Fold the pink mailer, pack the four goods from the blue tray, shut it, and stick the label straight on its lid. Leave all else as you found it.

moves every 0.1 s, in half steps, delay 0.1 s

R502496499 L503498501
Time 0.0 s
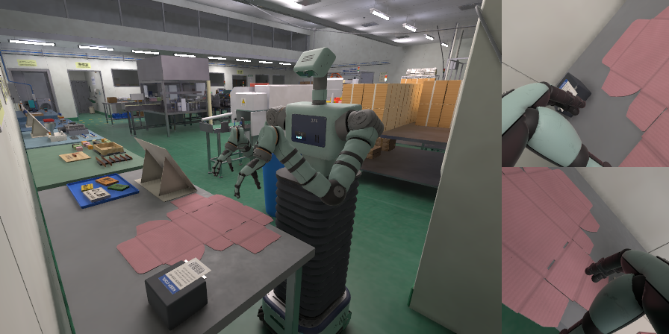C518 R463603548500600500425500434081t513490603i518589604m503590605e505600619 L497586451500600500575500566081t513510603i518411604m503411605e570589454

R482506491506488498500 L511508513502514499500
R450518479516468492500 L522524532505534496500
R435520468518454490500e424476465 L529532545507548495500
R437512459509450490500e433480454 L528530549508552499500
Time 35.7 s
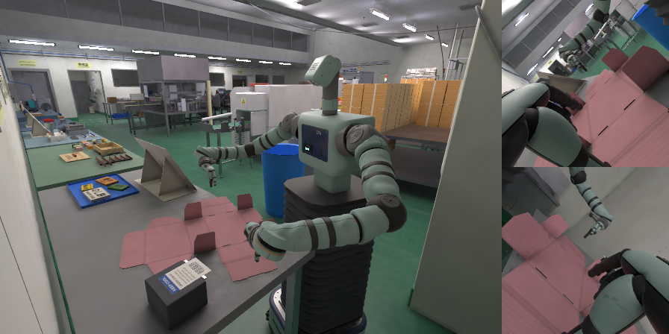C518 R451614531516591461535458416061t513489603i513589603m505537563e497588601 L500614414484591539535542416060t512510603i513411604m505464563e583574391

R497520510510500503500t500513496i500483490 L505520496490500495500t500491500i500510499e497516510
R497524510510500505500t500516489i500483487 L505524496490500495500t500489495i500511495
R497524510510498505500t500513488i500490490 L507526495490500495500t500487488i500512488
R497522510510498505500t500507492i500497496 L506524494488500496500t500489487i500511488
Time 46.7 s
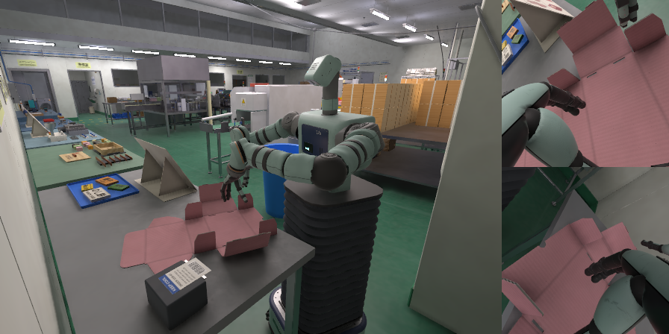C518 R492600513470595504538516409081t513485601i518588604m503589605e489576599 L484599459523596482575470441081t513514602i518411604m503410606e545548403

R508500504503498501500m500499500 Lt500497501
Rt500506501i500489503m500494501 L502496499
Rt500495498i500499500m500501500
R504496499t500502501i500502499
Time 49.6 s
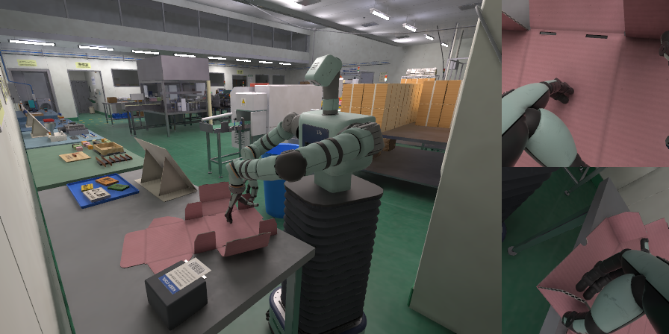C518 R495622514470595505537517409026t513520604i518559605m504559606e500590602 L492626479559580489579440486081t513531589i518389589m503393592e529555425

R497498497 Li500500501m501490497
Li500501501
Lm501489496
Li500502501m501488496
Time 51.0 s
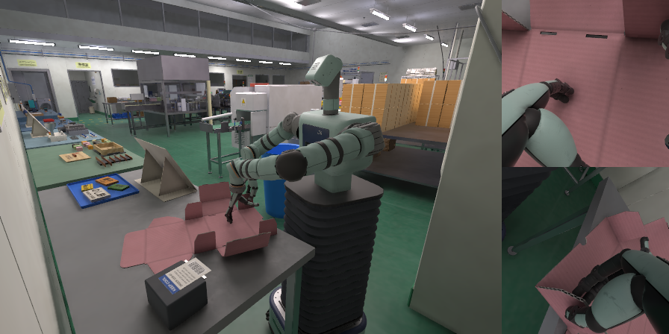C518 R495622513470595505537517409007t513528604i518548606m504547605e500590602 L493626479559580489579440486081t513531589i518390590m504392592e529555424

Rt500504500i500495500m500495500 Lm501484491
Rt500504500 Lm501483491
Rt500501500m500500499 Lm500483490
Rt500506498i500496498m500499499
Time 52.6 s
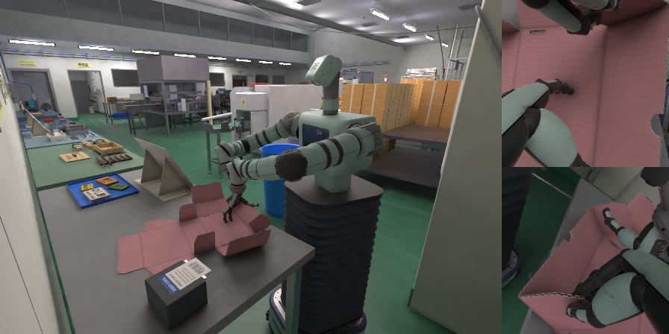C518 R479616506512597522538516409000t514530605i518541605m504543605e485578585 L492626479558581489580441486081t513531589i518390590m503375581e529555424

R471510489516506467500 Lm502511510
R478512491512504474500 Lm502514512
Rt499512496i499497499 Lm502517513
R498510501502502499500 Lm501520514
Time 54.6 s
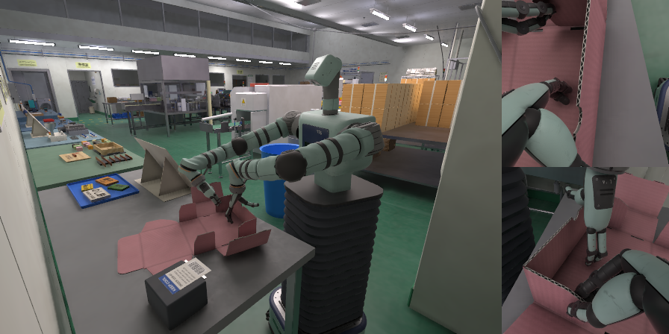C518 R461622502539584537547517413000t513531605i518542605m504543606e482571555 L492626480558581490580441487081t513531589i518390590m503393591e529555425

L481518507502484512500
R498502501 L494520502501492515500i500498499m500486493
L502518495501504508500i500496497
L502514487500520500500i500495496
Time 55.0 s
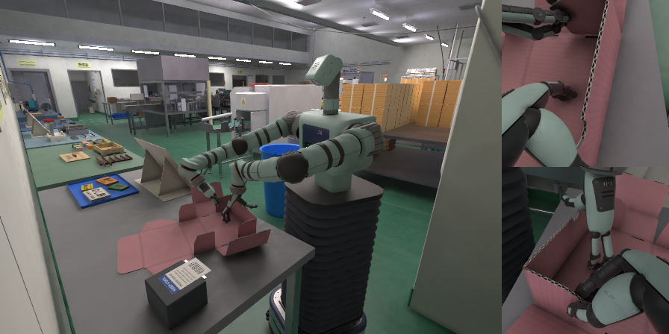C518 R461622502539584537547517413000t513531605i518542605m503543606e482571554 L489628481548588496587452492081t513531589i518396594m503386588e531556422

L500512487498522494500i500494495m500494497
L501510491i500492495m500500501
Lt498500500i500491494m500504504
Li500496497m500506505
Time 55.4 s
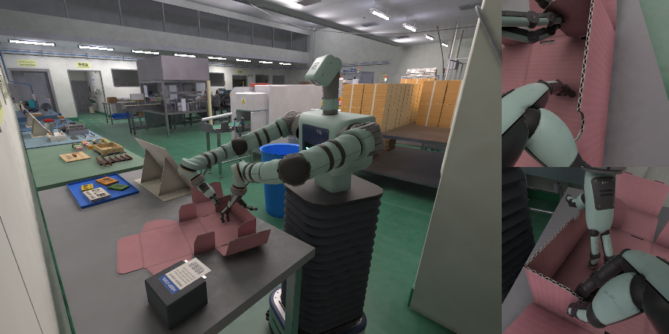C518 R461622502539584537546517413000t513531604i518542605m503543606e482571555 L489628479546588490587453483081t514531589i518389589m504379584e531557422

Li500501500m499508506
R502502499t500506498i500498499m500497498 Lt498500500m499510507
R503500501t501500500i500499500m500499500 Lt498500500m499511508
Rt500499500i500501500m500501500 Lt498500500i500501501m499513509
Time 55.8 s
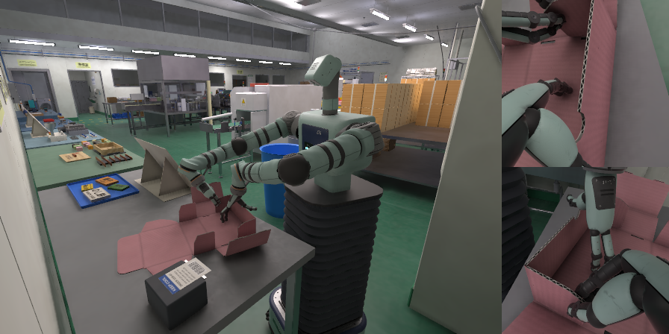C518 R461623502539584537546517413000t513530605i518542605m503543606e482571555 L488628479546588490587453483081t513531589i518389589m504380585e531557422

Rt500499500i500502500m500502500 Lt498500500m499514509
Rt500498500i500503500m500503500 Lm499516509
Rt500498500i500504500m500504500 Lm499515509
Rt500492500i500511500m500510500 Lm499514508
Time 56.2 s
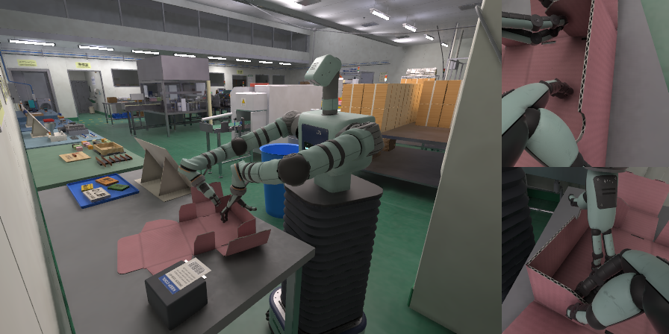C518 R461623502538584537546517413004t513528605i518544605m503546606e482572555 L488628479545589490587453483081t512531589i518390590m503387589e531557421

Rt500490500i500514500m500513500 Lt498500500
Rt500493500
Rt500498500m500505500 Lt498499500
Lt500499500
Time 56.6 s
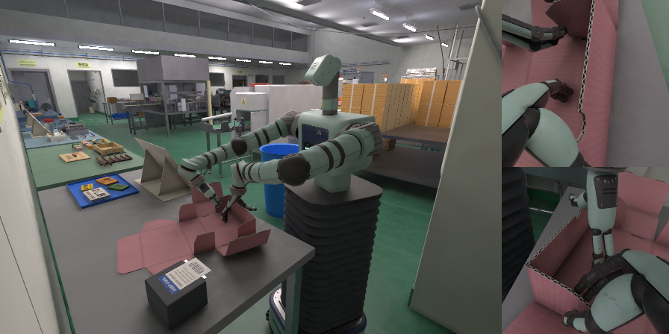C518 R461623502538584537546517413026t512520605i518558605m503558606e482572555 L488628479545589490587454482081t511531589i518390590m503391591e531557421

Lm500508505
R499492498 Lt501500500
R496482495 Lm501507505
R493460492496498508500 Lm501506505
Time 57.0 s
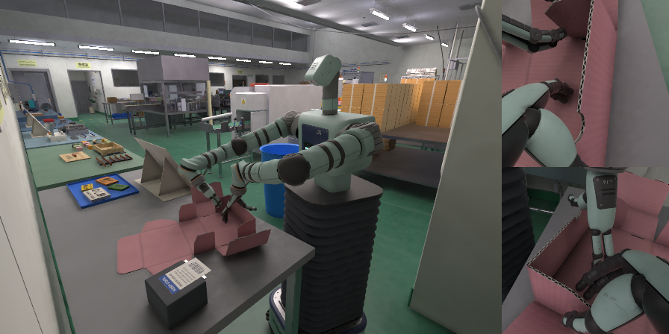C518 R461622502538584537546517413026t513520605i518559605m503558606e482571555 L488628479545589490587454483081t513531589i518390590m503392591e531557422

R488430491490496519500
R477426489484494531500 Lm501505504
R462444482477492542500
R453462474474490545500 Lt498500500m501504504
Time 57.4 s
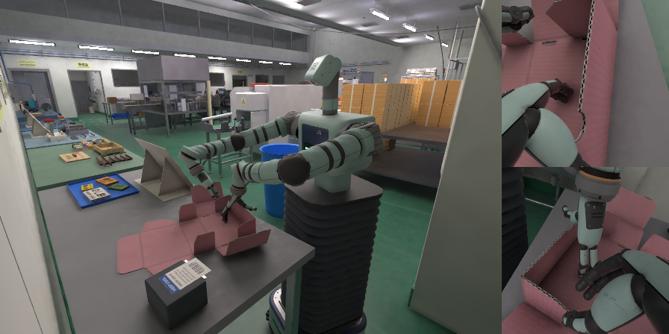C518 R455609499520593530546518413026t513520605i518559605m503558606e479566562 L488628479545589490587454483081t514531589i518390590m503392592e531557421

R449472471474490547500
R449488471473490550500 Lt498500499m501503503
R450512473473490550500
R451528475474490547500 Lm500502503
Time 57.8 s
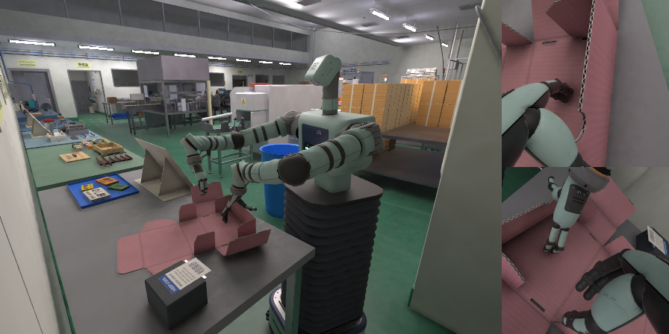C518 R443605493483598510547517413026t513520605i518559605m503558606e480569565 L488628479545589490587454483081t513531589i518390590m503391592e531557421

R453534474476492545500
R462538477482494534500 Lt499500500m501502502
R473544484491496518500 Lm501501502
R479548488
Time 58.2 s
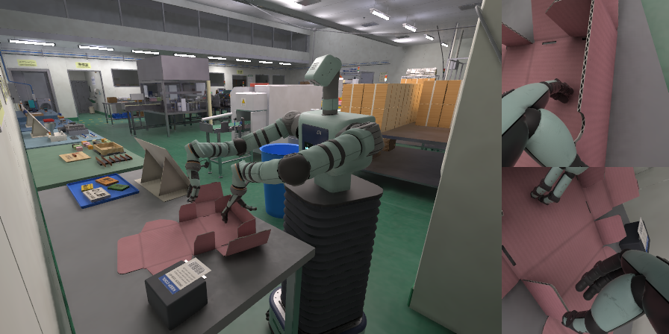C518 R431614487456589494547517413026t513520605i518559605m503558606e483576565 L488628479545589490587454483081t513531588i518390590m503391592e531557421

R483548487
R488536489 Lt499500501m501500502
R494516496
hold
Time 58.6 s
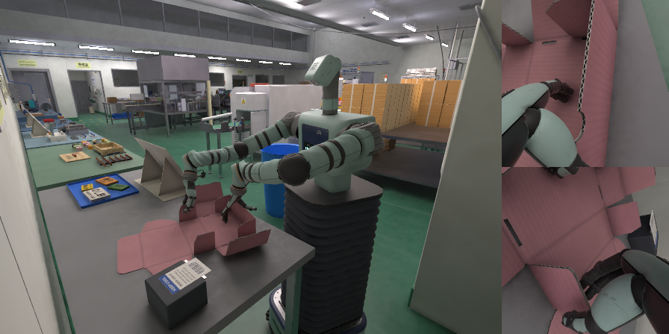C518 R428622485455589494547517413026t513520605i518559605m503558606e484578560 L488628479545589490587454483081t513532589i518390590m504391592e531557421

R502498499 Lm501499501
Lt497499500
hold
Lt498499500m501499501
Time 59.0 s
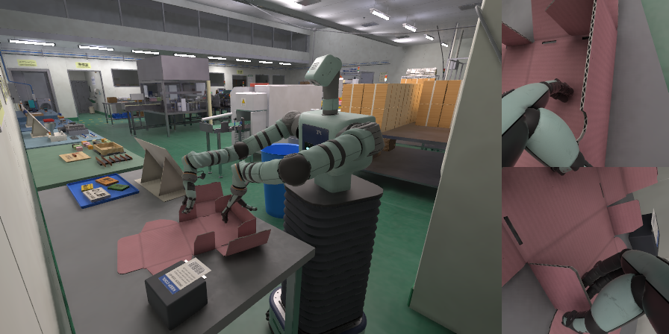C518 R428622485455589494547518413026t513520605i518559605m503558606e484578560 L489628479545589490587454483081t512531589i518390590m504390591e531557421

R500500500 Lt499500500
Lm501498501
Lt500500499
R502498499
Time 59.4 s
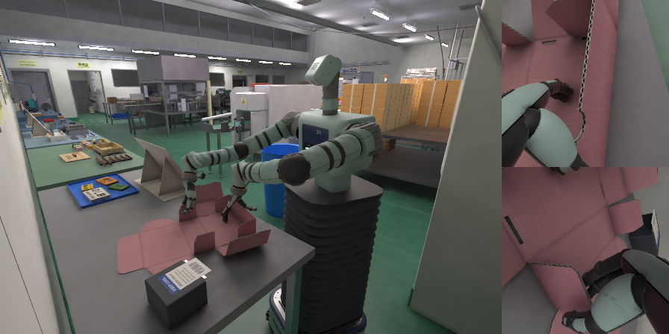C518 R428622485455589494547518413026t513520605i518559605m503558606e484578560 L489628479545589490587454483081t513531589i518390590m504390591e531557421

Lm501498500
hold
Rt500505500i500497500m500496500 Lt499500501m501497500
Rt500508500i500495500m500494500 Lt500499501
Ri500495500m500494500 Lt499499501
Rt500506500i500495500m500494500
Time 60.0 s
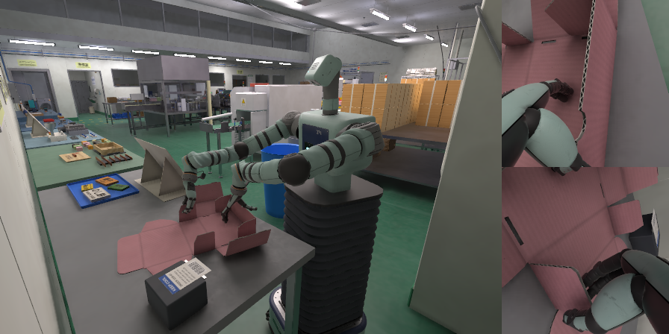C518 R429622485455589494547518413015t513526605i518555605m503553606e484578560 L489628479545589490587454483081t514531589i518390590m504390591e531557421

Rt500506500i500495500m500494500 Lt497499501
Rt500506500i500495500m500494500 Lm500497500
Rt500506500i500494500m500494500
Rt500506500i500494500m500494500 Lm500496500
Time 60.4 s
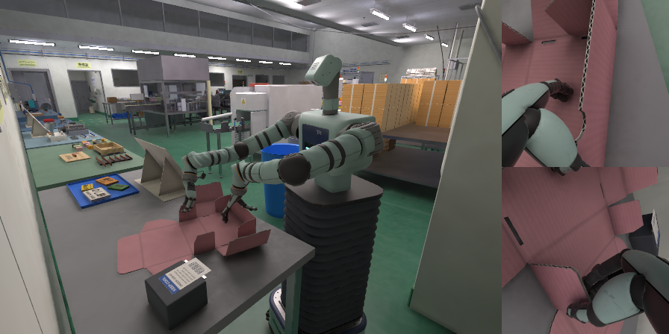C518 R429622485455589494547518413004t513532605i518550606m503547606e484578560 L489628479545589490587454483081t513531589i518390590m503390591e531557421

R502496499t500502499i500494500m500497499 Lt498500500
R517488505t500505498i500497499 Lm501496500
R531478508t501509497i499496498m501497498
R534480513496500506500t502514495i499495497m501496498
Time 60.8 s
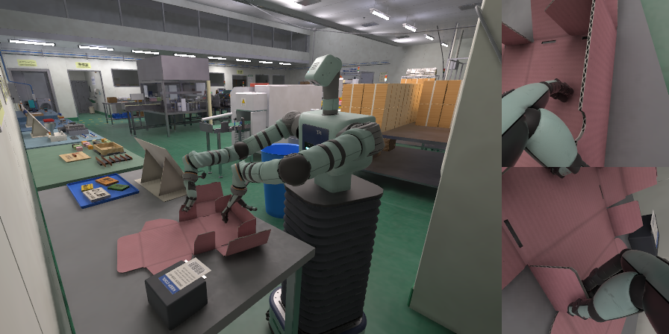C518 R432619486455589494547518413000t512533605i518546606m503545606e484579564 L489628479545589490587454483081t512531589i518390590m504390591e531557421

R533484516492498513500t502515495i499494497m500495498
R531490516488496521500 Lt499500499m500495499
R529494517485494524500i500493497
R529496515484494527500t503513495 Lm500494499
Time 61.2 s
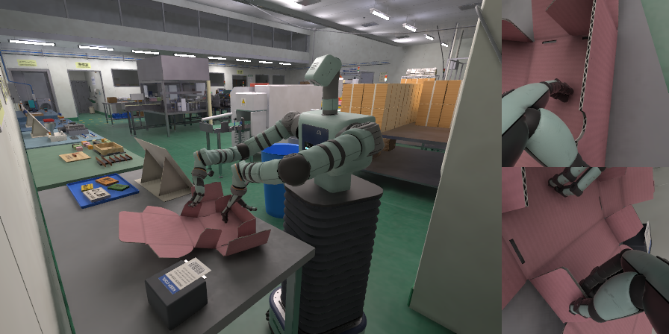C518 R437617489444582487546518413000t512535605i518546605m503545606e488585576 L489628479545589490587454483081t513531589i518390590m504390591e531557421

R526500512485494529500
R524502513485494529500
R526504512485494529500
R524506513485494529500 Lm500494498
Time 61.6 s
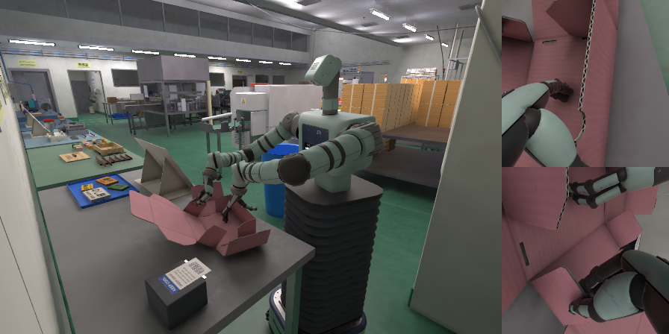C518 R442617492427563474546517413000t512534605i518546605m503544606e495593586 L489628479545589490587454483081t513531588i518390590m504390591e531557421

R524508513485492529500
R526510514485494529500 Lm500493498
R524512513486494526500e550538527
R515508507491496516500e533524514 Lt499500501m500493498
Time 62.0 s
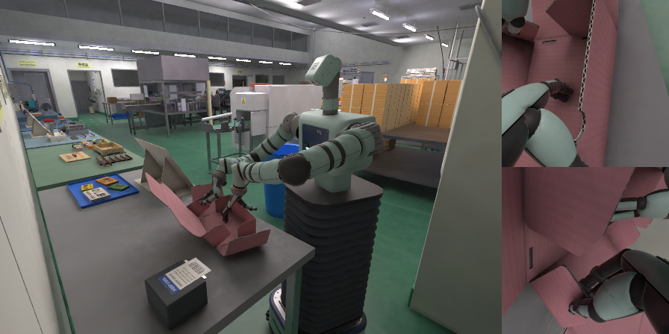C518 R447618494417543464547517413000t513534605i518546605m503544606e505601593 L489628479545589490587454483081t513531588i518390590m504390591e531557421

hold
hold
Lm500493497
R503500501
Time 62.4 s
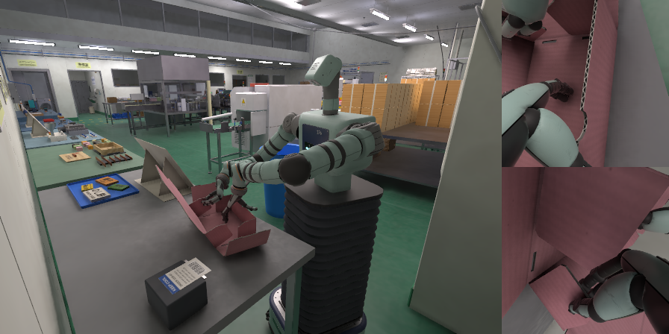C518 R448619495416540463547517413000t513534605i518546605m503544606e507602593 L489628479545589490587454483081t513531589i518390590m504390591e531557421

R503502503 Lt498500500
R513508508 Lm499493497
R524514515500502500500
R529522515
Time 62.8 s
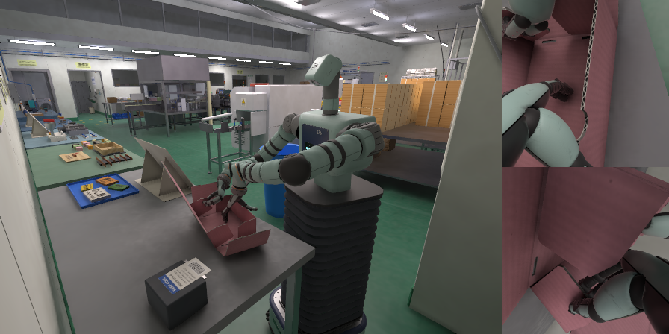C518 R450620496416540463546517413000t513534605i518546605m503544606e509603595 L489628479545589490587454483081t511532589i518390590m504390591e531557421

R526524514 Lt499499500
R516522509503500497500 Lm499493498
R506520506504502494500 Lm499493498
R502518506 Lt499500499
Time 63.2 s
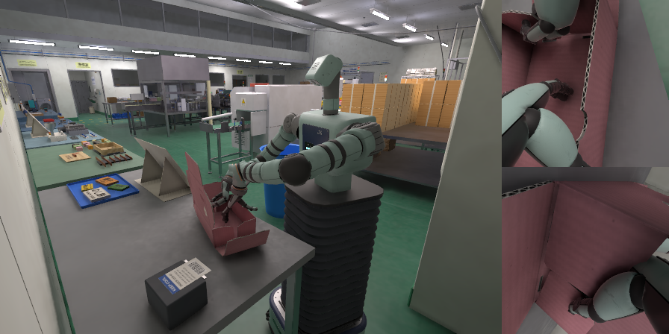C518 R454623498417543465546517413000t512534605i518546605m503544605e512604596 L489628479545589490587454483081t513531589i518390590m504389590e531557421

R501516504
hold
R499514503499498504500
hold
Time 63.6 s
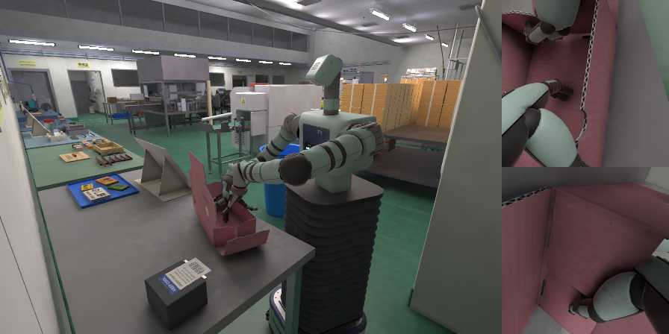C518 R454624498418545466546517413000t512534605i518546605m503544605e511604596 L489628479545589490587454483081t513531588i518390590m504388590e531557421

Lm499495499
L501508496501502491500i500503502m499500502
L496494495498506482500t499500501i500508507m500508508
L495476491496510476500t500500501i500511509m500513510
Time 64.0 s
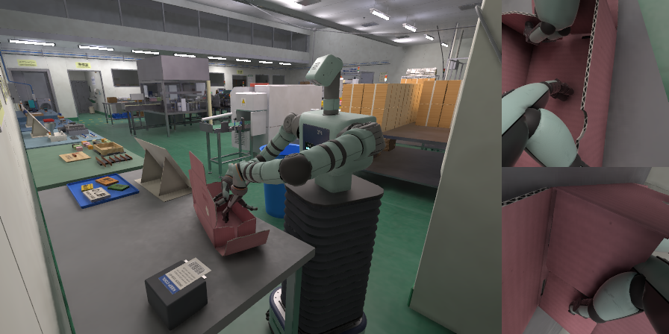C518 R454624498418546466546517413000t512534605i518546605m503544605e511604596 L489627479548587489585450481081t512531588i518393592m504388591e530556422

L500448481498518484500i500512509m499515510
R501512504 L507424472501524497500i500514508m500515508
L511416466502528506500i500514507m500514506
L512418462503530509500i500513505m500513504
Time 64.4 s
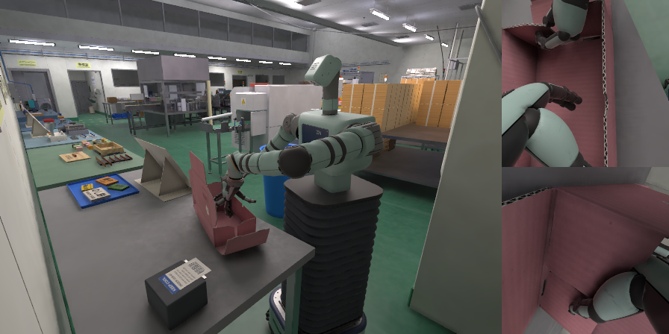C518 R454624498418546466546517413000t512534605i518546605m503544605e511604596 L490611472547586479578449465081t513531589i517411604m504410604e532548417

L512432445511536513500i500511502m500511502
L513450430517542517500i500510501m500511501
L513462417521546522500i500511500m500512500
L512470409526550525500i500509500m500511500
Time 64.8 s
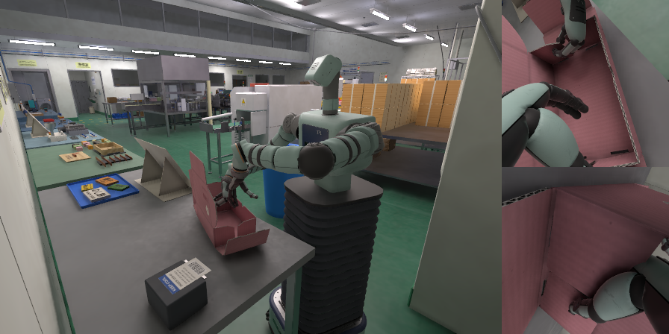C518 R454624498418546466546517413000t512534605i518546605m503544605e511604596 L492602458529593479571464439081t513532589i517423606m504422606e547547401

L513474404526552525500t500489507i500507500m500502499
L515476404524548525500t500498502i500499500m500501500
L519484404522536520500t500494505i500501500m500502500
L527492401518522515500t500493505
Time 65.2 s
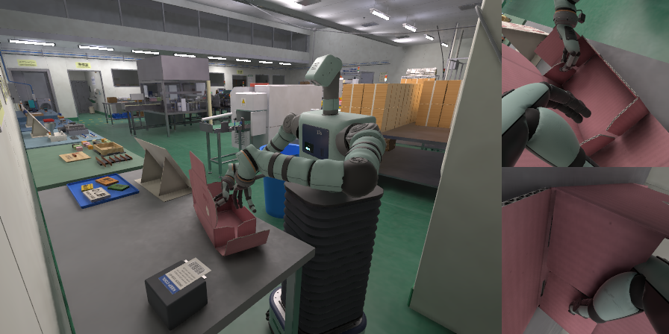C518 R454624498418546466546517413000t512534605i518546605m503544605e511604596 L495598434504600493548492413081t513526594i517428606m504427605e567552390

L532498398515512512500
L537506400513504508500t500494503
L541524405515500507500t500492504m500501500
L541538418515500507500t500490505
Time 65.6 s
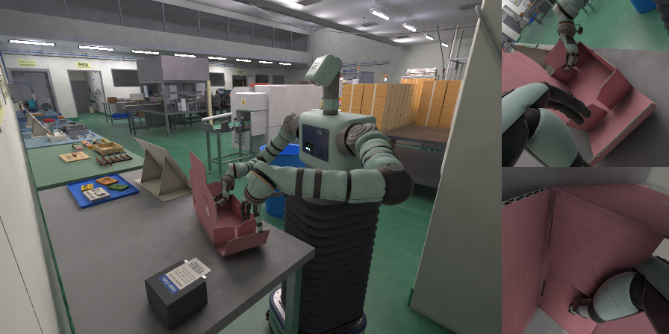C518 R454624498418546466546517413000t512534605i518546605m503544605e511604596 L502600415498600504545504411076t513518599i517429606m504429605e583555385

L526526453
L508508487t500493503
Lt500490502
L498496505500500500500t500488501
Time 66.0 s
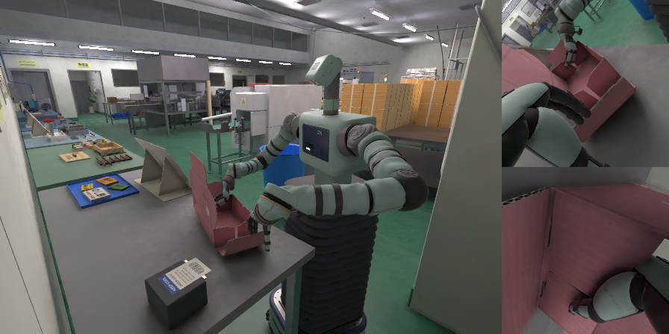C518 R454624498418546466546517413000t512534605i518546605m503544605e511604596 L505604409496600507545509411063t513505605i517429606m504429605e587556385

Lt500487501
Lt500490500
Lt500487500i500510499m500505499
Lt500501500i501500500m499500500
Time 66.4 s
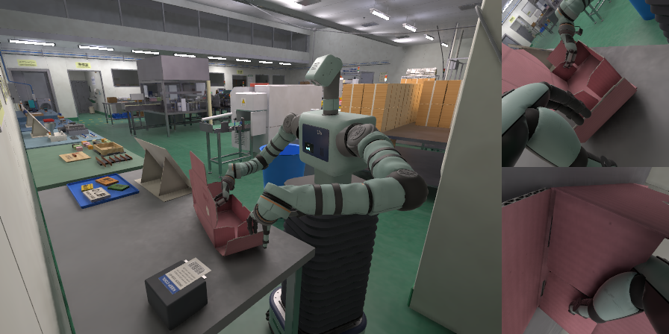C518 R454624498418546466546517413000t512534605i518546605m503544605e511604596 L505604408496600508545509411049t513493605i517432605m504430605e587556385

L498498505t500501500i500499500m500499500
Lt500502499i500495500
hold
Lt500499500
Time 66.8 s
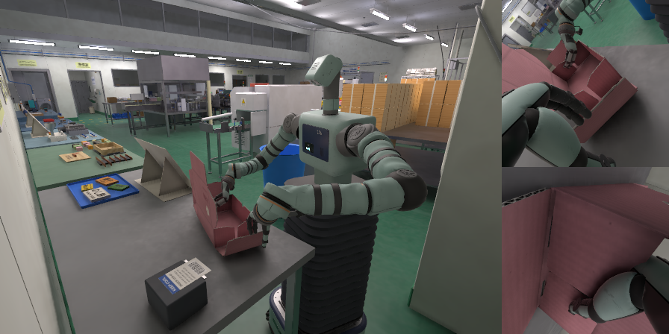C518 R454624498418546466546517413000t512534605i518546605m503544605e511604596 L505604409496600508545509411050t513493604i518430605m504430605e587557385

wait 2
L491536518510500505500
L486570533523500511500
L481556541531500515500
L476528547534500518500
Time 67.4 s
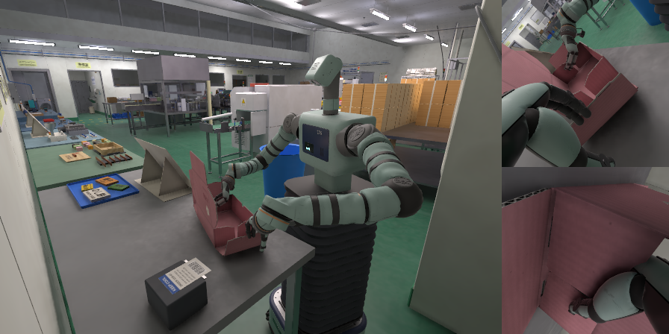C518 R454624498418546466546517413000t512534605i518546605m503544605e511604596 L503614413491598520544522413050t513492605i518430605m504430605e586567388

L474510554535500520500
L474500554536498519500e494572532
L476500551535498520500e492584543
L476504551534500518500e488584551
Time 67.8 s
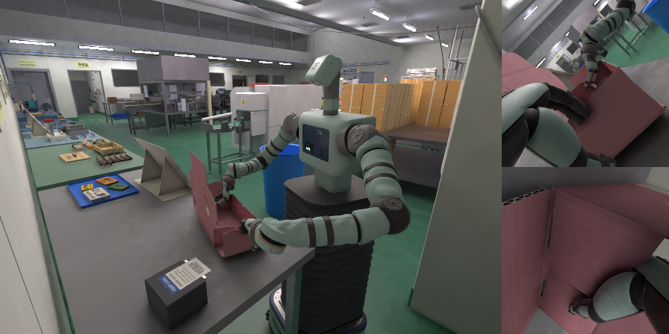C518 R454624498418546466546517413000t513534605i518546605m503544605e511604596 L496615426475584548538554425050t513492605i518430605m504429605e584583395

L477510549531500516500e481576555
L476516547526500514500e480566556
L476506547515500507500i500499500e477544544
L474494547503500501500e479520524
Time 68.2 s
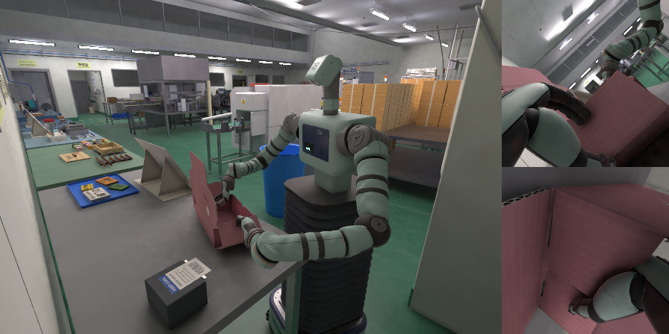C518 R454624498418546466546517413000t513534605i518546605m503544605e511604596 L491618436468571563532570437051t513493605i518430605m504429605e580597406

L472482548485500495500
L473478550471500485500
L474482554463500479500t499498499
L476488551461500480500
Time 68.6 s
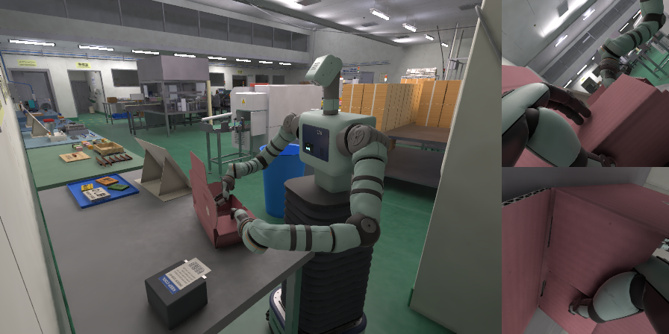C518 R454624498418546466546517413000t513534605i518546605m503544605e511604596 L486615446474581552537558428052t513494605i518429605m504429605e574592404

L485492531474500488500
L495494510t500497500
hold
L501498502
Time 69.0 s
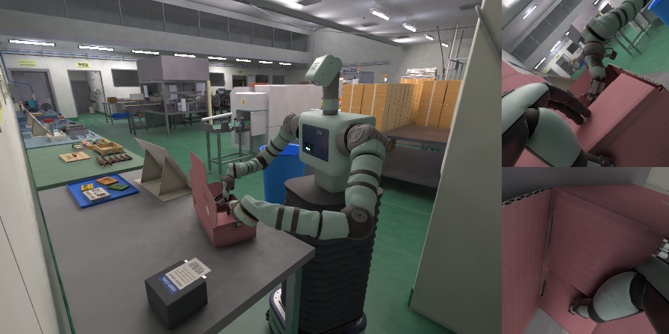C518 R454624498418546466546517413000t513534605i518546605m503544605e511604596 L483614450480590539541544420052t513493604i518429605m504428605e570588402

Lt500497500
Lm499502500
L498510505492494507500t500496500
L494528506475486519500t500496501
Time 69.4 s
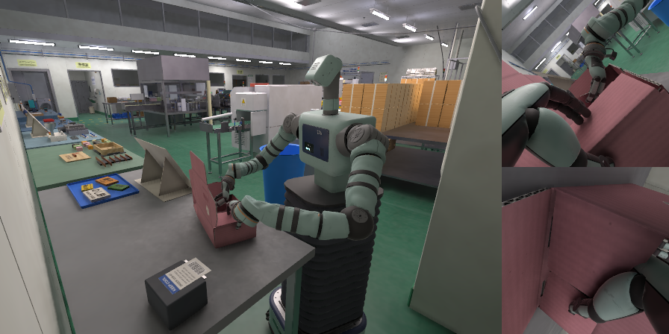C518 R454624498418546466546517413000t513534605i518546605m503544605e511604596 L483614450479590538541544420051t513493604i518429605m503429605e571589403

L489538506468484528500
L486540503466482531500i500501500
L483536500467482533500t500499500m501500500
L479532495469484532500
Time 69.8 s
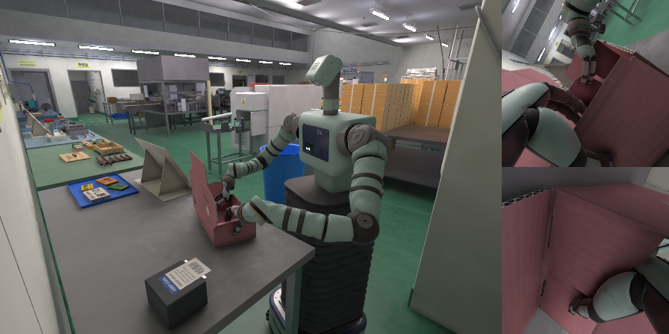C518 R454624498418546466546517413000t513534605i518546605m503544605e511604596 L480623450453588510543532416049t513491605i518428605m503430605e577595405

L481528494475488526500t500499500i500502500
L490522497484494514500
L497516499491498503500
Li500502500
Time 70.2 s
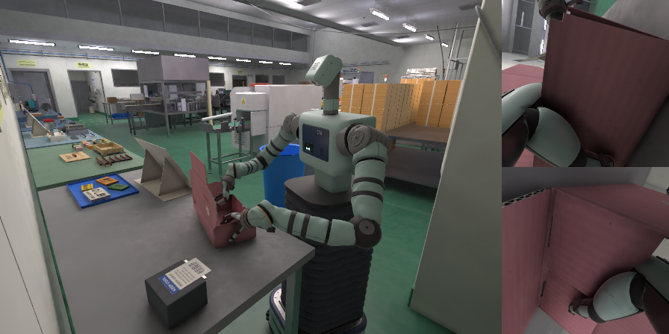C518 R454624498418546466546517413000t513534605i518546605m503544605e511604596 L477628448443582496544527414049t512491605i518429605m504430605e579599408

L498506501498500501500t500500499
hold
Li500502501
L499506498498500501500i500501500m500505500
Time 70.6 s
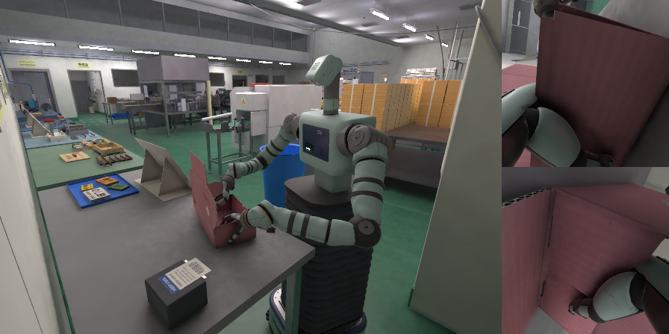C518 R454624498418546466546517413000t513534605i518546605m503544605e511604596 L477628448443582496544526414049t512491604i518429606m504430605e579599408

L501506497496500499500
L501504496496500499500t500501501i500500499m500505500
L501504496496500499500t500493500i500504500m500502500
R499512503 L502504493496500499500t502477497i500514499m500507499
